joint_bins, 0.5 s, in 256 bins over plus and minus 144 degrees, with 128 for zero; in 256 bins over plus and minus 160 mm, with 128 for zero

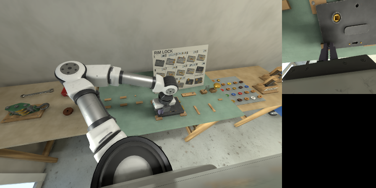R joints -35 104 91 138 81 79 -107, 506 -180 43, -1 0 -100, 10 -99 0, 8. Torso joints 613. Base. Head -10 50. Camera 246 -13 550, 63 -11 -76, -17 -99 0

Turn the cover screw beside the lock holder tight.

128 125 127 128 129 132 182 1 127 128 128 128 128 128
